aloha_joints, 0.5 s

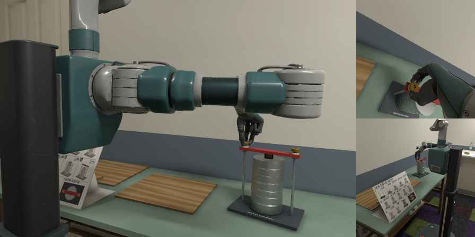R joints 87 73 -84 117 60 -72 58, 529 -286 248, 0 1 -100, 98 -19 0, 18, tips 14 27 124, 24 60 126, 6 61 125, -10 41 57, -22 41 52. Torso joints 726. Base. Camera -368 -553 416, 84 53 -10, 53 -85 2
[1.526, 1.283, -1.468, 2.037, 1.052, -1.254, 1.017, 0.19, 0.014, 0.027, 0.124, 0.024, 0.060, 0.126, 0.006, 0.061, 0.125, -0.010, 0.041, 0.057, -0.022, 0.041, 0.052, 0.726, 0.000, 0.000, 0.000]

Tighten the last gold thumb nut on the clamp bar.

[1.552, 0.987, -1.492, 1.901, 1.005, -1.922, 1.987, 0.04, 0.016, 0.033, 0.123, 0.023, 0.055, 0.125, 0.006, 0.057, 0.124, -0.010, 0.043, 0.056, -0.022, 0.042, 0.051, 0.725, 0.000, 0.000, 0.000]
